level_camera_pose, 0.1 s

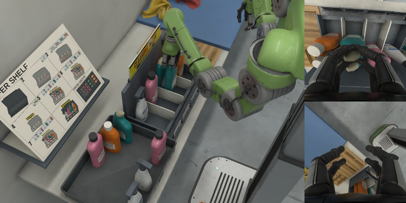R 474 1100 1338, 0 100 0, 33 0 -94, 50, tips 18 -33 146, 18 33 147, -18 33 147, -18 -33 146. L 87 1102 1062, 0 100 0, -40 0 -92, 0, tips 19 6 146, 18 -6 146, -18 -6 146, -18 6 146. Base. Camera 1311, 0 79 61, 100 0 0
R618775585500600500533500406050t500500500i500500500m500500500r500500500 L522775516500600500460500408000t500500500i500500500m500500500r500500500 B500500500

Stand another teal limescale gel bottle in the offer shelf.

R618775584500600500533500406050 L522779516500600500460501408000t499492496i500512495m500512495r500487494
